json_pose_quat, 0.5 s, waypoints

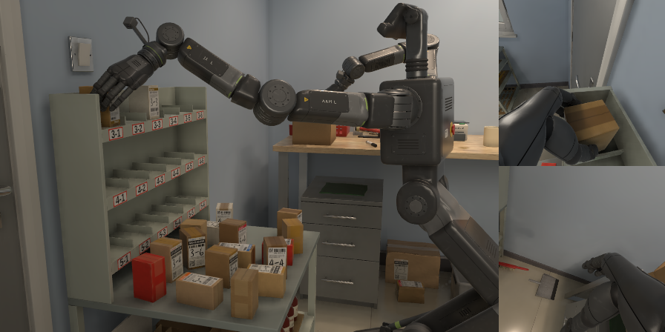R 416 -283 1069, 0 0 -100, 100 0 0, 96, tips 15 -12 123, 21 106 124, 4 106 125, -13 107 122, -28 104 102. L 592 714 1185, 61 23 -76, 35 -94 0, 53, tips 15 -10 125, 21 -78 126, 4 -78 126, -12 -78 121, -28 -73 109. Base. Camera -276 1476 1237, 51 -84 -19, -86 -51 -1
{"right": {"position": [0.416, -0.283, 1.069], "rotation": [0.001, -0.707, -0.707, 0.000], "gripper": 0.096, "thumb": [0.015, -0.012, 0.123], "index": [0.021, 0.106, 0.124], "middle": [0.004, 0.106, 0.125], "ring": [-0.013, 0.107, 0.122], "little": [-0.028, 0.104, 0.102]}, "left": {"position": [0.592, 0.714, 1.185], "rotation": [0.061, -0.922, -0.169, -0.343], "gripper": 0.053, "thumb": [0.015, -0.010, 0.125], "index": [0.021, -0.078, 0.126], "middle": [0.004, -0.078, 0.126], "ring": [-0.012, -0.078, 0.121], "little": [-0.028, -0.073, 0.109]}, "base": [0.000, 0.000, 0.000]}

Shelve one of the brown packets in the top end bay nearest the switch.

{"right": {"position": [0.417, -0.282, 1.069]}, "left": {"position": [0.591, 0.715, 1.184], "rotation": [0.060, -0.922, -0.170, -0.342], "gripper": 0.072, "thumb": [0.015, 0.000, 0.125], "index": [0.021, -0.091, 0.126], "middle": [0.004, -0.090, 0.125], "ring": [-0.013, -0.091, 0.121], "little": [-0.027, -0.090, 0.109]}}
